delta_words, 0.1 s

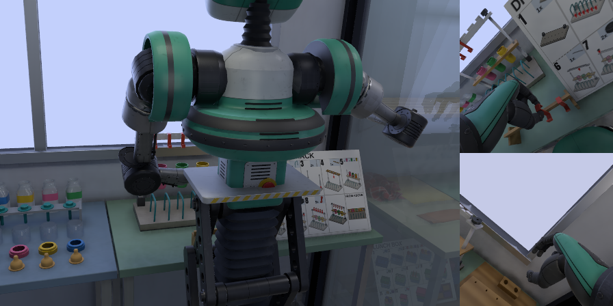R 214 368 1611, -20 91 35, -44 -41 80, 38, tips 15 20 124, 24 73 126, 7 73 125, -9 40 66, -21 39 60. L 85 626 1294, 0 100 0, 31 0 -95, 3, tips 15 -34 124, 15 -60 126, 7 -45 64, -10 -41 58, -22 -41 52. Base. Camera 724, 2 31 95, 100 -6 0

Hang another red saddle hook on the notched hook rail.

R right 0 open 1t500500500m500501500r500500500l500500500 L up 18 near 3 tipaway 0 close 3t501492498i501508498m500500500r500500500l501500500 B500500500
